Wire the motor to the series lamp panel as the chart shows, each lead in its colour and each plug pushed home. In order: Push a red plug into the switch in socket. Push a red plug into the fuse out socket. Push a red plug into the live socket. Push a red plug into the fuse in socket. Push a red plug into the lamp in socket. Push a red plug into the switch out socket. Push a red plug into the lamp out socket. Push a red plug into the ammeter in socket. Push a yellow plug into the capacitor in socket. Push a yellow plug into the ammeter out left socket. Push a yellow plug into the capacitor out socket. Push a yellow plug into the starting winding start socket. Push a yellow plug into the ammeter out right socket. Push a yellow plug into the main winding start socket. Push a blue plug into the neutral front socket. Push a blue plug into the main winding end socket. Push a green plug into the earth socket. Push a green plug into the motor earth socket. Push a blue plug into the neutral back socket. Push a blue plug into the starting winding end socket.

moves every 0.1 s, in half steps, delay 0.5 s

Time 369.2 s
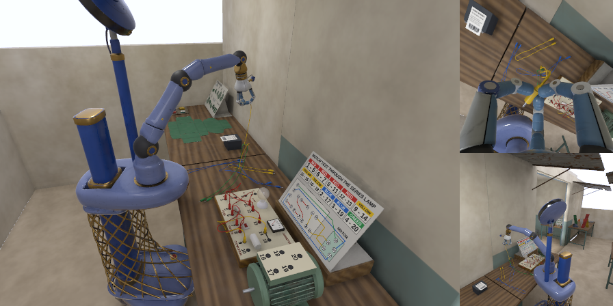C529 R521610599517598513535506407007t500487630i508507629m493508629e445569547

R482388478514490470500
R482392478512492471500
R480402479511494474500
R479412477509494475500
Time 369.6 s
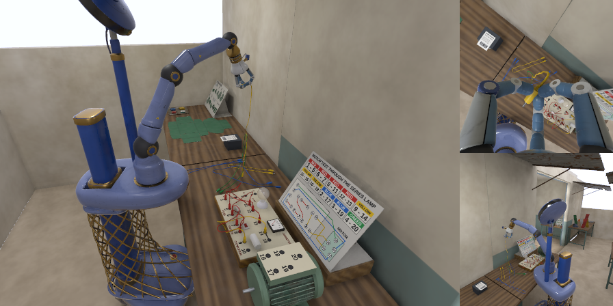C529 R520584597535590527545509411007t500486630i508507629m493508629e436562539

R482424478508494477500
R483436482508496480500
R488448486506498486500
R489458488503498489500
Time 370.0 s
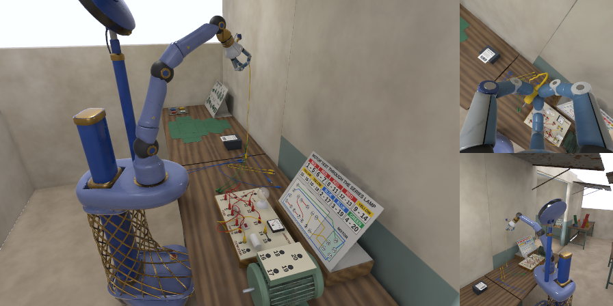C529 R516557592553575539553506415007t500486630i508507629m493508629e427556530

R494472492502498492500
R495484496502498495500
R496492497
R499496498
